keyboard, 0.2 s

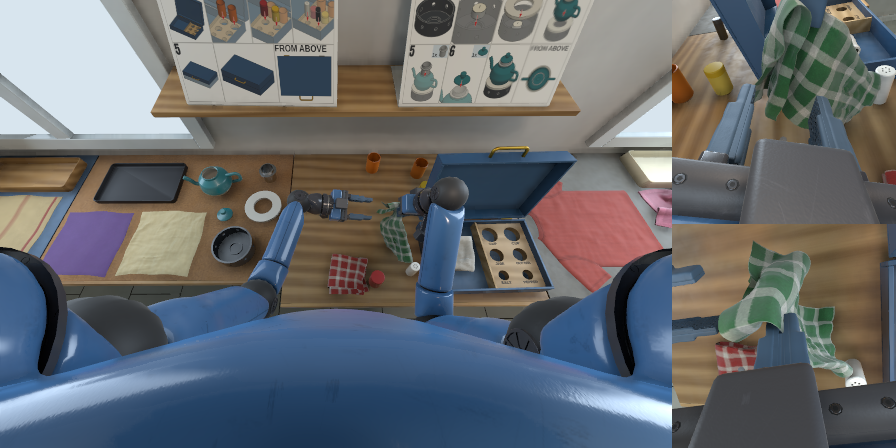R 203 651 373, -20 92 32, 98 20 4, 2. L 104 687 406, 98 21 1, -6 33 -94, 48. Base. Head 0 63. Camera 858, 0 89 45, 100 0 0

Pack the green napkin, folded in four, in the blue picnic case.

R> x2 L> d17 r2 w3 i5 e1 l1
